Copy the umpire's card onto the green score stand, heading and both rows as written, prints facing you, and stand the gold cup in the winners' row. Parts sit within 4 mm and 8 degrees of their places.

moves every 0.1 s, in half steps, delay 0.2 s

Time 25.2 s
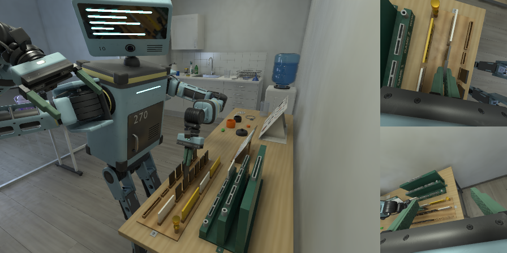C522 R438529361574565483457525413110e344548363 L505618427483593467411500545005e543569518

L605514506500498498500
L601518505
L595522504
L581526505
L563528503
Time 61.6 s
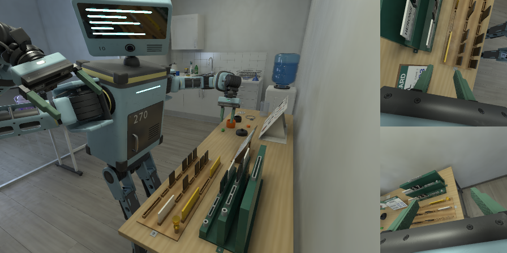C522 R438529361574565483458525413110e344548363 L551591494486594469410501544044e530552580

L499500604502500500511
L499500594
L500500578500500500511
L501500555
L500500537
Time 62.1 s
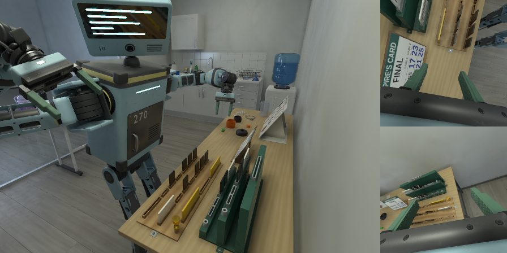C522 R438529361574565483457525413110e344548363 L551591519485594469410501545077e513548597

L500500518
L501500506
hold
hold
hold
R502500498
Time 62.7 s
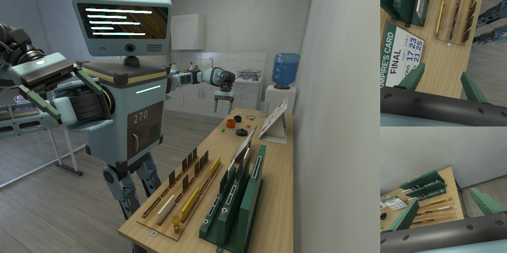C522 R438529361574565483457525413110e344548363 L551591524485594469411500545077e510547599

R505498497500502498500
R511496494501502496500
R516494491499504494500
R523492488500504492500
R527492487500504492500
R534490485500506490500e506488493
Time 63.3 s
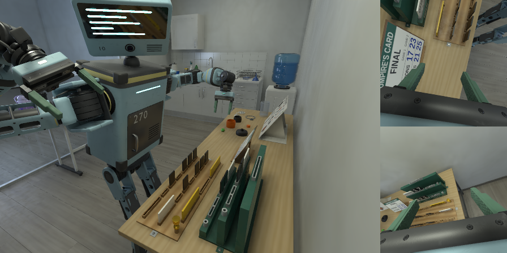C522 R440528359576562481456527414110e345547361 L551591524485594469410500545077e510547599

R539488482501508486500e505486495
R543486482499506484500e508488491
R546484483500506482500e511490488
R553484482500504482500e513486486
R557484483500504480500e515486485
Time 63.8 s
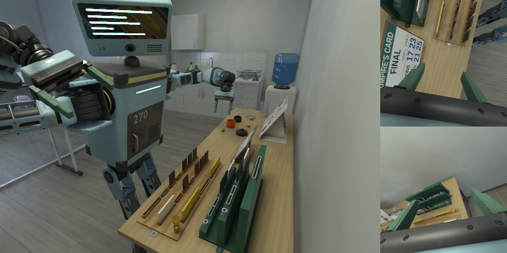C522 R450525355582553477455532416110e347544359 L551590524485594469410501545077e510547599

R558482488499502477500e517488485
R561482492499500475500e515488485
R564484497499496473500e524488483
R565484503499492473500e522490482
R565490510501490474500e524492481
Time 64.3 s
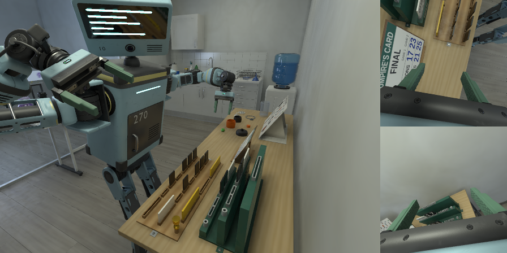C522 R466520351590536475461541417110e353541354 L551591524485594469411500545077e510547599

R565492520504486472500e529494479
R563492532504480472500e527496479
R559496541503476474500e529496479
R555502550503472474500e529498479
R550506564505466475500e533502478
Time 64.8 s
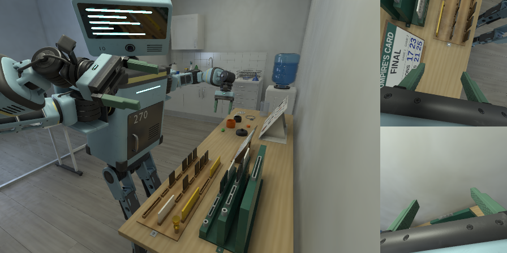C522 R484517356599512489484550415110e360539348 L551590524485594469410501545077e510547599

R538506573503462476500e533510478
R529510578501458478500e539518478
R520508582499458477500e537518479
R512508580496460479500
R504510580492460482500
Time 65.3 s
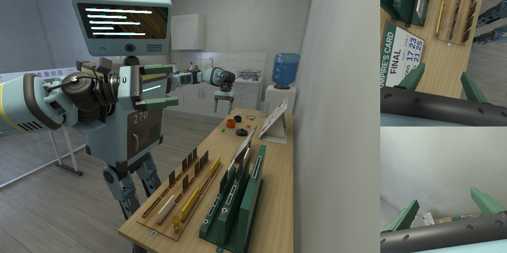C522 R495519374597490522524551418110e370542342 L551590524485594469410501545077e510547599

R498510579487460483500
R492520578484460487500
R488530577482460488500
R484540576481460492500e542528486
R480550576480460496500e545532489
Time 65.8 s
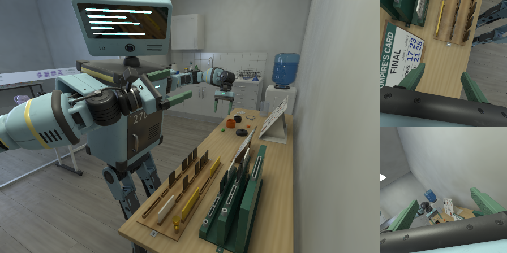C522 R495522396580480557560537429110e381547338 L551590524485594469411500545077e510547599

R477558569478462497500e541532490
R474568564476462499500e540530492
R474576558473464502500e540528494
R472580553471466504500e540528496
R474586546470470506500e541530500
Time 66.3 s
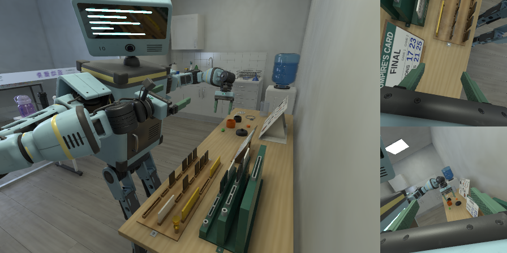C522 R489537415553492584583523449110e393556335 L551591524485594469411500545077e510547599

R476592538468472508500e541530500
R479592530465474509500e539526500
R483594521465478511500e538528502
R487592516465482509500e536528505
R488594510463484511500e536528505
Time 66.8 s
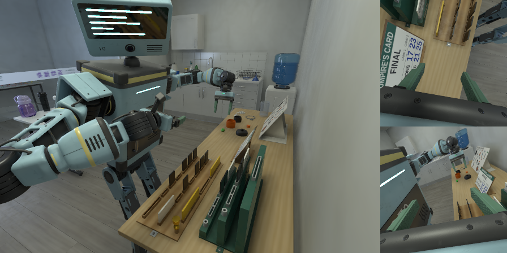C522 R483561426529521593593516468110e403564336 L551590524485594469411500545077e510547599

R491588502463488509500e535528509
R497586495463492509500e533528509
R502580492465494509500e531526509
R504574489466496507500e530524510
R507570487466500505500e529524510
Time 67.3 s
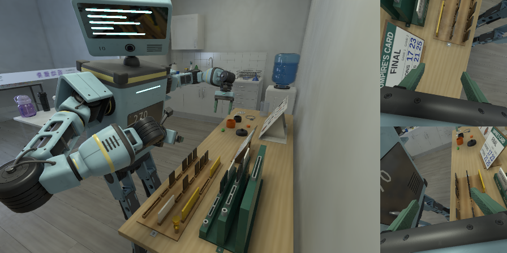C522 R481585427515552584595515474110e412572338 L551591524485594469411500545077e510547599

R509566486468502506500e527524510
R510558482469502504500e524522511
R512550480471504502500e522518511
R512548480473506502500e520520512
R514542481475508503500e520520512
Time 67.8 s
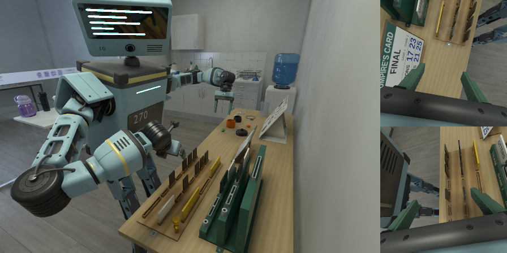C522 R483602423512575565595511469110e418578340 L551590524485594469410501545077e510547599

R514534482477508501500e518514510
R512532484480506500500e516514510
R512526484482506500500e514514509
R511520486484506501500e512512509
R511518488486506499500e511510508
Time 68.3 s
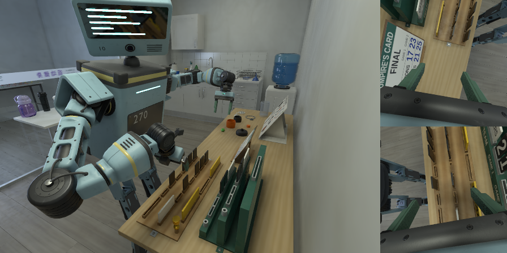C522 R487613418514587547592505462110e423582343 L551591524485594469411500545077e510547599

R508514489488506499500e507508506
R508512491492504500500e507508506
R506508493494504499500
R503504496496504499500
R500502498496502499500
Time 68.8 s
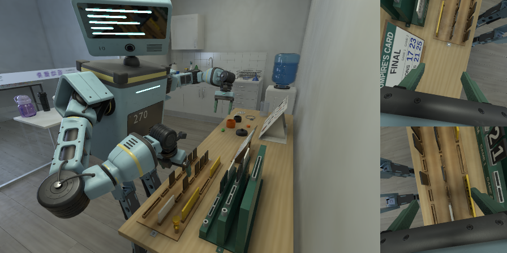C522 R490617415516591537590501457110e424584345 L551591524485594469410500545077e510547599

hold
hold
R506500509500500500460
R510502520500500500460
R518506539500500500460
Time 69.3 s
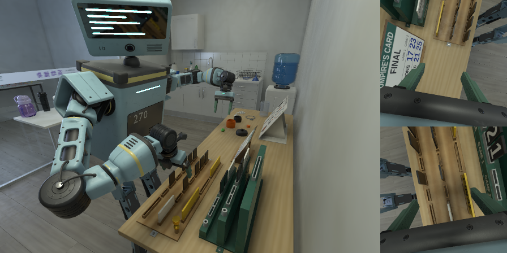C522 R490617415517592535589500455110e426585345 L551591524485594469411500545077e510547599

R527508555500500500460
R538510573500500498460
R543512587500500498465
R547514596
R547514596
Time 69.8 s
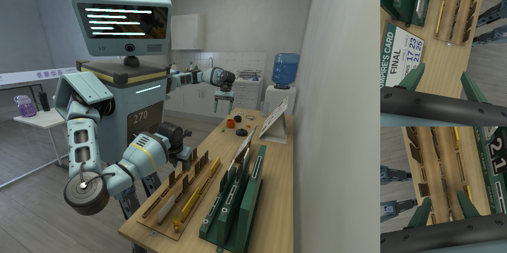C522 R497619429518592535590500455041e441591356 L551590524485594469410500545077e510547599

R545514595
R545514595
R547516596
R547518596
R545518595500500498500
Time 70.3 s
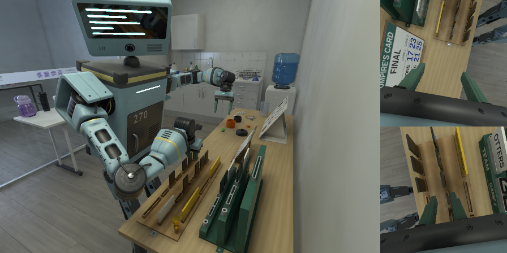C522 R509624455517592535590500456028e461596377 L551590524485594469411500545077e510547599

R546520593
R544524591
R543528587
R536532573
R524536552
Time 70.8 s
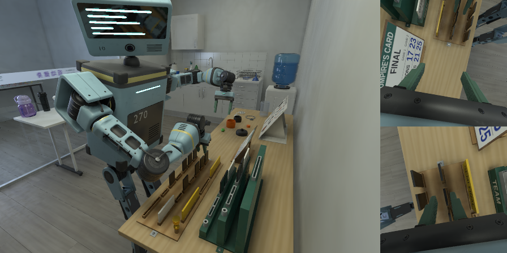C522 R522629481518592535590500456028e472595400 L551590524485594469411500545077e510547599

R513538527502500498500
R505536507
R500530498
R498520498
R500510500
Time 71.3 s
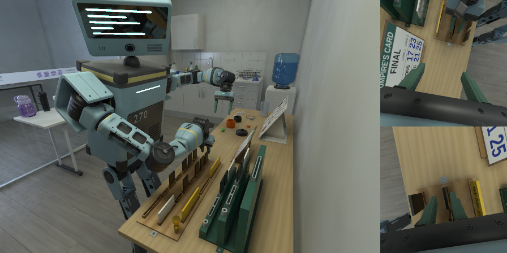C522 R526639490518592536590499456028e473597408 L551591524485594469411500545077e510547599

R500504500
hold
hold
R503500496500502500493
R505502495500502500472
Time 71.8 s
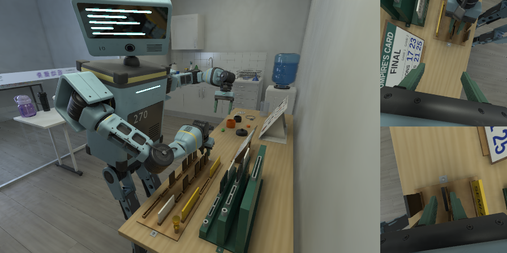C522 R526641490518592536590499456028e472598407 L551590524485594469410500545077e510547599

hold
hold
hold
R500498500
R500490500
R500480500e502500500
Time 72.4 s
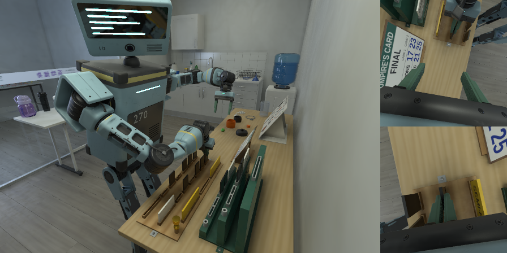C522 R527641489519592536589499455005e472597407 L551591524485594469410500545077e510547599

R500470500
R500460500
R502444498
R501430496
R500414490
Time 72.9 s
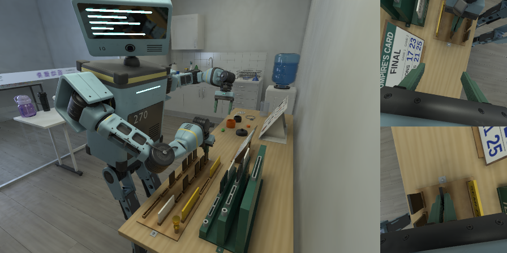C522 R527633489519592536589499455005e474595407 L551590524485594469411501545077e510547599

R498406479
R498410463
R497428448
R496452432e492490449
R493474417
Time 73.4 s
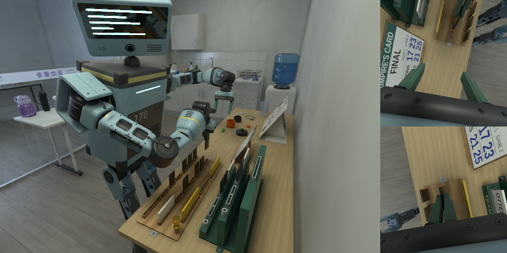C522 R526611483519592536589499455005e479586400 L551591524485594469410500545077e510547599

R491496404
R490506400
R491512396
R491510396
R489512396
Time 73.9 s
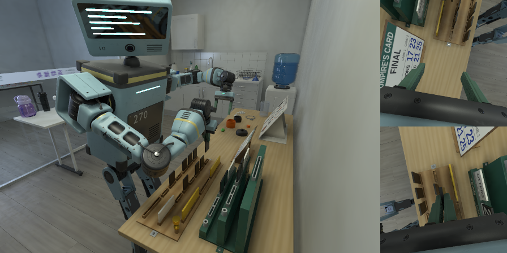C522 R524606459519591536589499455005e470587381 L551591524485594469410500545077e510547599

R489510396e446506438
R489512396
R491512396
R491512398
R491514396
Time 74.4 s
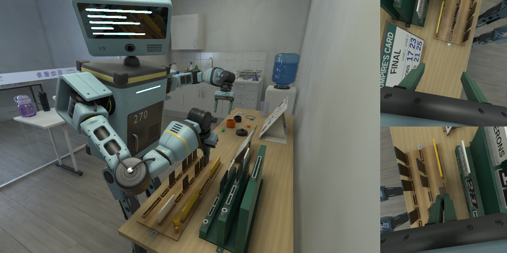C522 R522609431519591536589499455005e455588363 L551590524485594469410501545077e510547599

R493518398
R497524397
R502536404500500502500
R506546411
R512550435
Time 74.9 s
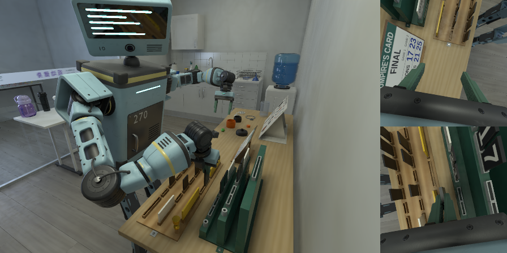C522 R521614403519592535589499455005e442586352 L551590524485594469410500545077e510547599

R515548456500500500500
R513538476
R508524489
R505512497
hold
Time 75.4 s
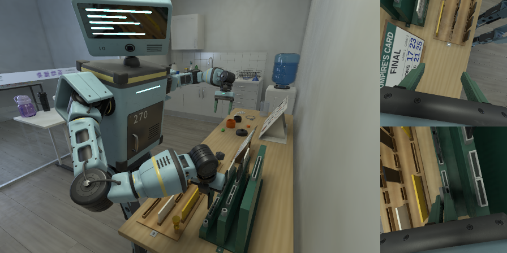C522 R524626390519592535589499455005e439587352 L551591524485594469410500545077e510547599

hold
R500500500
R502504498
R503508496500500498500
R503510496
R500510498
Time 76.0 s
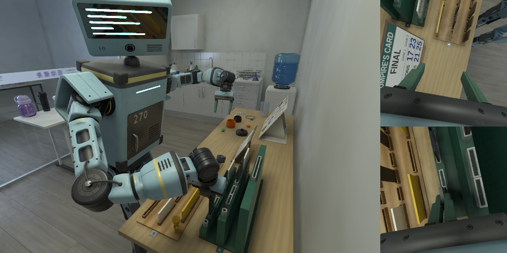C522 R525627389519592535589499455005e439588352 L551591524485594469410500545077e510547599

R500510500
R500512500
R500512500
R500512502
R500510500
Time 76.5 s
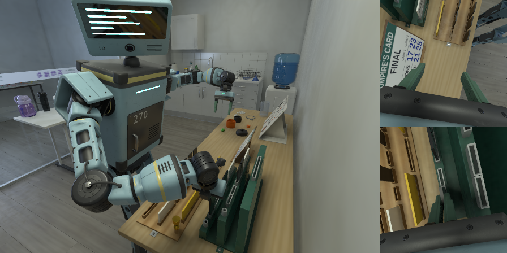C522 R525630389520591535589498455005e439589353 L551591524485594469411500545077e510547599

R500512500
R500510500
hold
hold
R500502500500500500523
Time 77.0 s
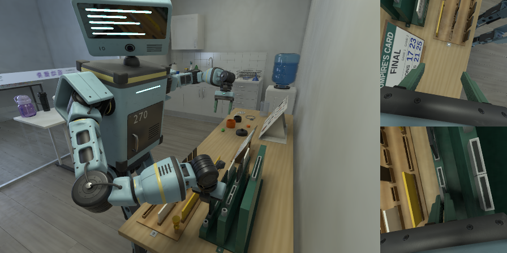C522 R525632389520591535589498455005e439590353 L551590524485594469410500545077e510547599

hold
hold
hold
R500496500
R500486500
R502474500
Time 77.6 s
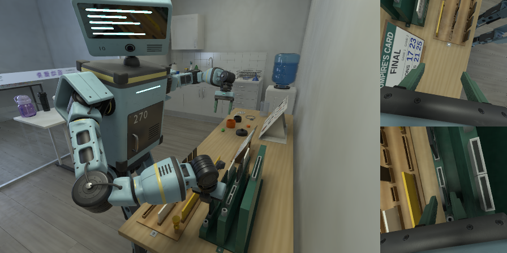C522 R525633389520591535589498455028e439590353 L551590524485594469411500545077e510547599

R502466500
R498462508
R493458523
R490458549
R484464576
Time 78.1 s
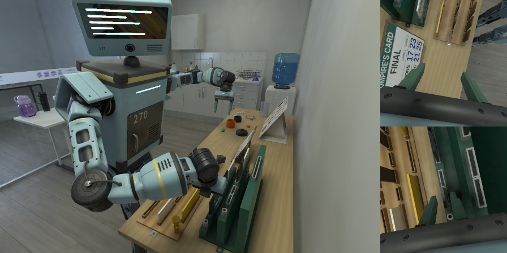C522 R524625390520591535589498455028e440587352 L551590524485594469411500545077e510547599

R480474596
R476482603e525520526
R476490605
R476494605
R478494606498500500500
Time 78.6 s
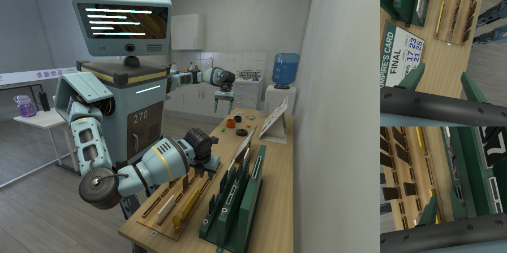C522 R519617413520591535589498455028e445590357 L551591524485594469411500545077e510547599

R478498606
R476500605
R475502607
R475504607
R475508607
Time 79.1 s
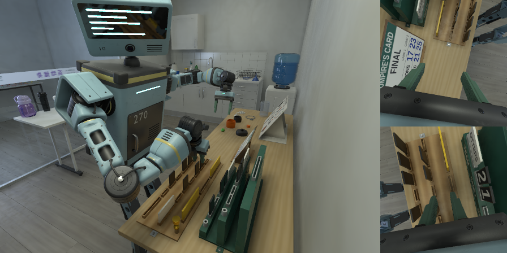C522 R512617442519592535589498455028e456595369 L551590524485594469411500545077e510547599

R476514605
R478522606
R479534600
R479546590e506530571
R484556568500500500500
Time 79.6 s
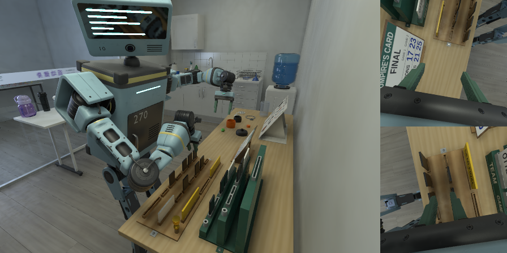C522 R506621470518592535589499455028e464600389 L551590524485594469411500545077e510547599

R489562545
R494558521
R497548505
R500536500
R500526500
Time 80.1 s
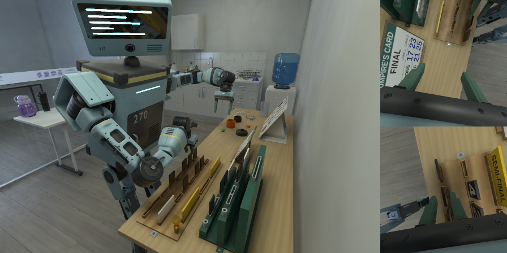C522 R503636483518592535589499455028e462606397 L551591524485594469411500545077e510547599

R500516500
hold
hold
hold
R502500498500500502493
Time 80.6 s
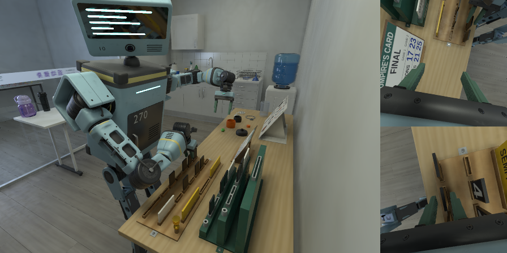C522 R503641483518592535589499455028e460608396 L551590524485594469411500545077e510547599

R503502496500500502472
hold
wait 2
R500498500
R500490500
R500480500
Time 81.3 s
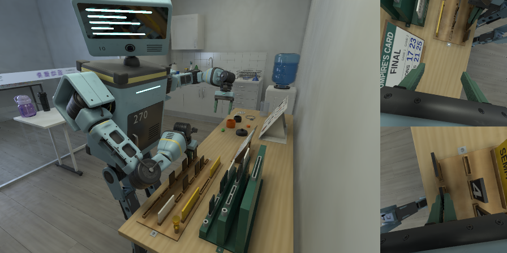C522 R503641483518592535589500455005e460607396 L551591524485594469410500545077e510547599

R500468500
R500458500
R500444498
R503428496
R505412487
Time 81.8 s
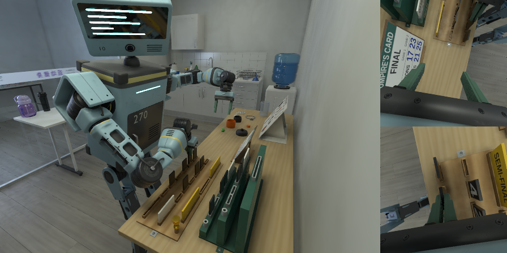C522 R503633483518592535589500455005e464604396 L551590524485594469411500545077e510547599

R507406475e527466496
R513420460
R515442446
R519474426
R522500413
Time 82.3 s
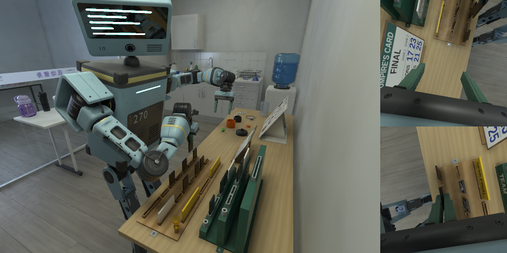C522 R505612476518592535589500455005e469596392 L551590524485594469410500545077e510547599

R526516403
R527524399
R527528399
R527530399
R528528397e453500449
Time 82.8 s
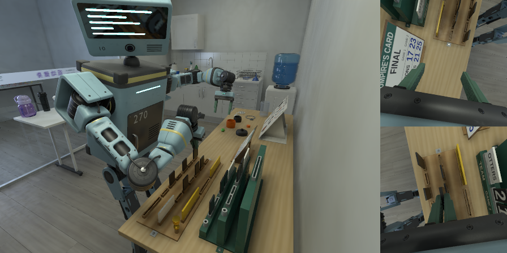C522 R511613452518592535589499455005e460595374 L551591524485594469410500545077e510547599

R528528397
R527528399
R529528400
R531528400
R534526405
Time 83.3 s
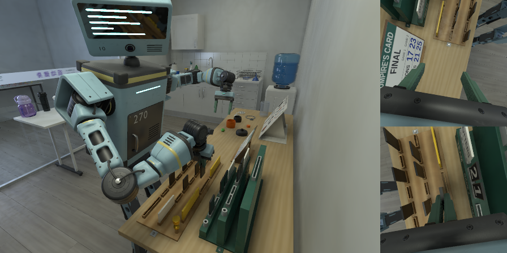C522 R519620424518592534589499455005e448593362 L551590524485594469410501545077e510547599

R535522420
R536518436
R529512461
R521506480
R510502492
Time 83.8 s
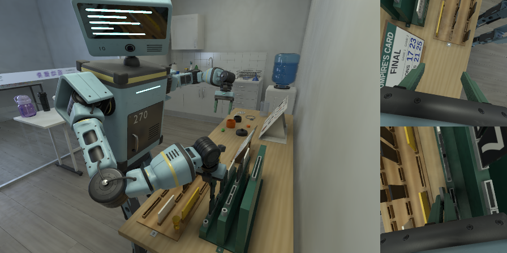C522 R529626402519592534589499455005e447590358 L551590524485594469410500545077e510547599

hold
hold
hold
R500504500
R500508498
R498512500
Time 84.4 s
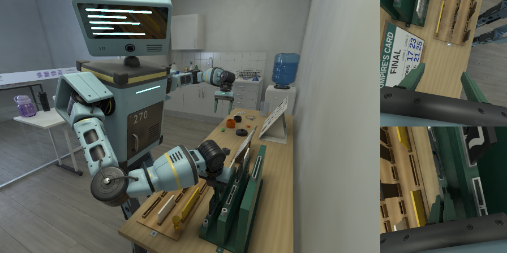C522 R531627401519592534589498455005e448590359 L551591524485594469411500545077e510547599

R498512500
R500512500
R500510500
R500510502
R500510500
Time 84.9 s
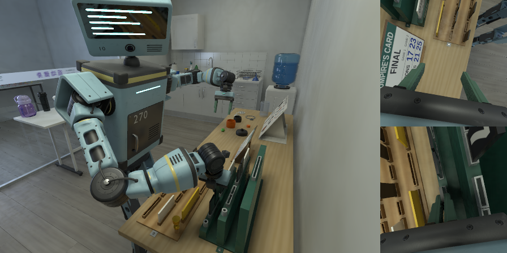C522 R531630401519592534589498455005e447591359 L551590524485594469411500545077e510547599

R500512500
R500512500
R500508500
hold
hold
